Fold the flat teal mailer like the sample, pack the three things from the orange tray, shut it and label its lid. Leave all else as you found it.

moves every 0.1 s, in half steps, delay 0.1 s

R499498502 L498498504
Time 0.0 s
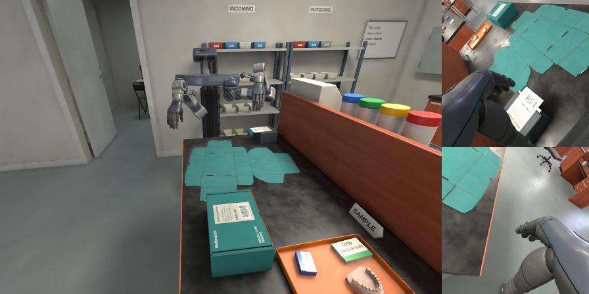C526 R436601536500600500485500401096t515488623i521606624m504606625r487607622l472604602e460603611 L553579550500600500515500599096t515512623i521394624m504394625r487393622l472396602e591577626

R498496504 L499494502
R497486503e500488500 L499486502e499488497
R497474501e500476500 L497474503e500476500
R497464501e498466499 L497464503e501466498
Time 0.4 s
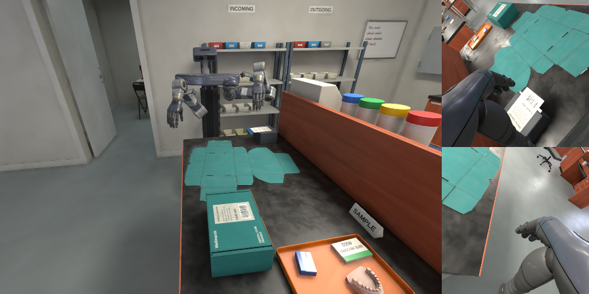C526 R436598536500600500485500401096t515488623i521606624m504606625r487607622l472604602e460602611 L553577550500600500515500599096t515512623i521394624m504394625r487393622l472396602e591575626

R498456504e498458499 L498456504e499460497
R498448504e499450497 L499446502e498452495
R499448502e499452497 L499448502e499452497
R497452501e499454497 L497452503e499456497
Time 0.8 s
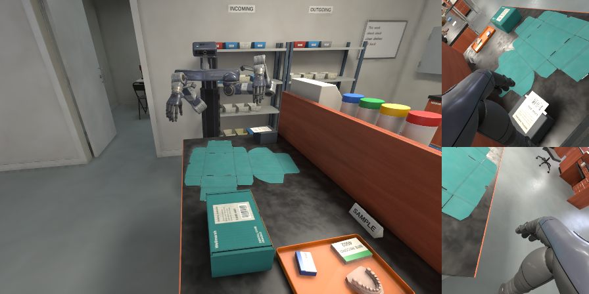C526 R436588536500600500485500401096t515488623i521606624m504606625r487607622l472604602e460593611 L553567550500600500515500599096t515512623i521394624m504394625r487393622l472396602e591566626

R497460503e500460500 L497458503e501462498
R498462504e500462500 L499460502e500462500
R499462502e500464500 L499462502e500464500
R499462502e500464500 L498462504e501466498
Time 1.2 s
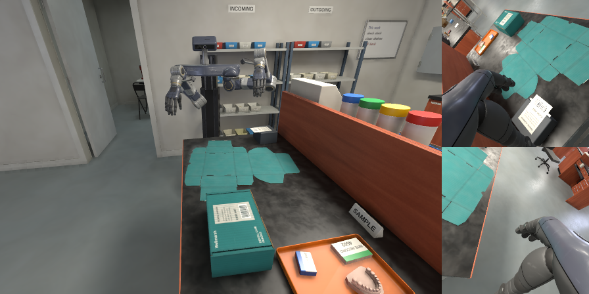C526 R436579536500600500485500401096t515488623i521606624m504606625r487607622l472604602e460583611 L553558550500600500515500599096t515512623i521394624m504394625r487393622l472396602e591557626

R499462502e500462500 L497460503e499464497
R498460504e500460500 L497458503e499462497
R497458503e498460499 L498458504e500460500
R497458503e498460499 L498458504e500460500
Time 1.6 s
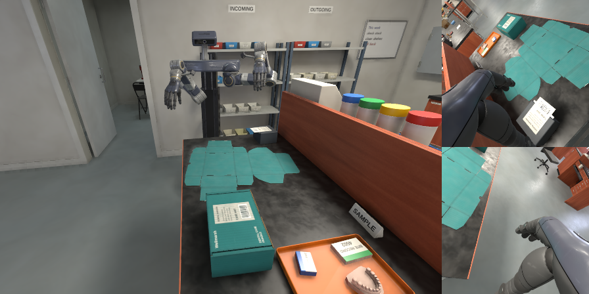C526 R436570536500600500485500401096t515488623i521606624m504606625r487607622l472604602e460575611 L553549550500600500515500599096t515512623i521394624m504394625r487393622l472396602e591548626

R498458504e500460500 L499458502e499460497
R499460502e500460500 L497460501e499462497
R499460502e500460500 L497460503e501462498
R497462503e500462500 L497462503e500462500
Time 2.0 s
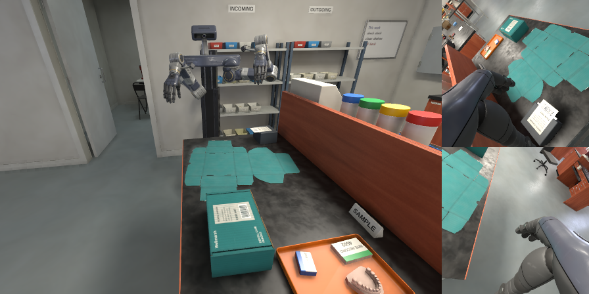C526 R436561536500600500485500401096t515488623i521606624m504606625r487607622l472604602e460566611 L553540550500600500515500599096t515512623i521394624m504394625r487393622l472396602e591539626

R497470503e499468502 L498468504e500468500
R499480502e498478504 L498478504e502478501
Re499490502
hold
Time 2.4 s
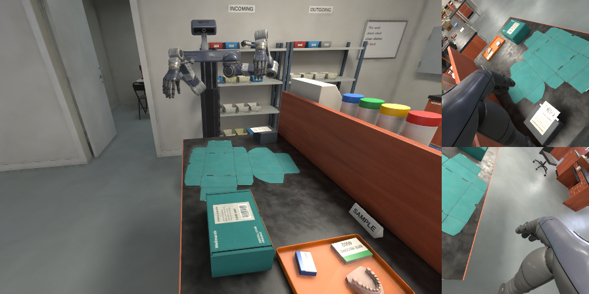C526 R436556536500600500485500401096t515488623i521606624m504606625r487607622l472604602e460559611 L553534550500600500515500599096t515512623i521394624m504394625r487393622l472396602e591532626

R497498503
hold
hold
hold
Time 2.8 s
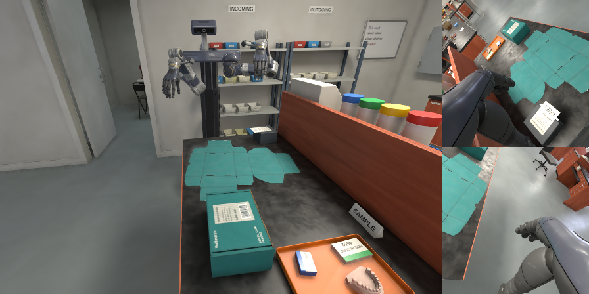C526 R436556536500600500485500401096t515488623i521606624m504606625r487607622l472604602e460559611 L553535550500600500515500599096t515512623i521394624m504394625r487393622l472396602e591532626

Ri499500500m500493500r500499500
Ri497500500m500467494r500480501l501492504
R499498502i495500500m501445473r501448487l503463506
Ri495500500m502449457r502437457l507439486
Rm502472461r502458447l506447460
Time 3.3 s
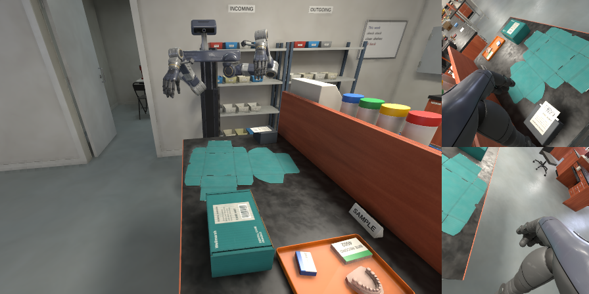C526 R436556536500600500485500401086t515488623i518605624m504571618r488582621l473591608e460559611 L553534550500600500515500599096t515512623i521394624m504394625r487393622l472396602e591532626

Rr502486461l505473456
Rm500497492r501499487l501496474
Rm500500494r500500498l500500491
Rr500500498
